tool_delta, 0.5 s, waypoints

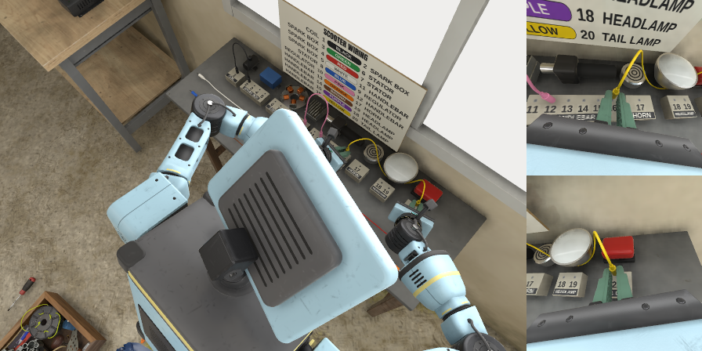R 357 1119 383, 42 65 63, 83 0 -56, 10. L 159 1119 576, 63 65 43, 55 2 -83, 10. Base. Camera 1189, -9 91 41, 100 10 0

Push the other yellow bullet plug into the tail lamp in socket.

R492500507500500500491 L491500507500500500490 B500500500
